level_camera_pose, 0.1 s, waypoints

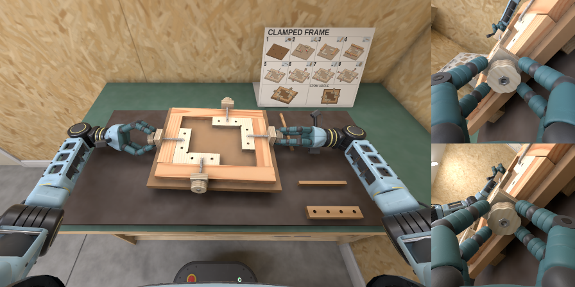R 213 446 376, -100 0 4, 3 82 57, 28, tips 19 -23 130, 19 22 130, -19 22 131, -19 -22 131. L -212 446 369, 100 0 -5, -2 82 -57, 34, tips 19 25 131, 19 -25 131, -19 -24 131, -19 25 131. Base. Head 0 52. Camera 529, 0 79 61, 100 0 0
R553612344400500504503582557028t500500500i500500500m500500500r500500500 L447612342600500495498582443034t500500500i500500500m500500500r500500500 B500500500 E500500

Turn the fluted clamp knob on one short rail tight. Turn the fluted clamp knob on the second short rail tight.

R553612344400500504504513599030t500499500m500502500 L447612342600500496496512401034i500501500 E504501
